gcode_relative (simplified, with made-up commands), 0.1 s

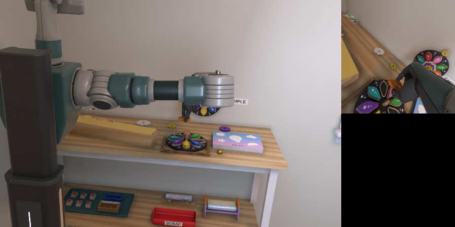R 464 -406 109, 4 15 -99, 95 29 8, 12, tips 15 28 124, 15 64 125, 7 45 65, -10 42 58, -22 41 52. Base. Camera -943 -445 639, 94 7 -34, 9 -99 5

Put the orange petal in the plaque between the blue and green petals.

G91 G1 X-7.2 Y-17.2 Z-10.4 A0.9 B1.0 C-2.9 S0.0
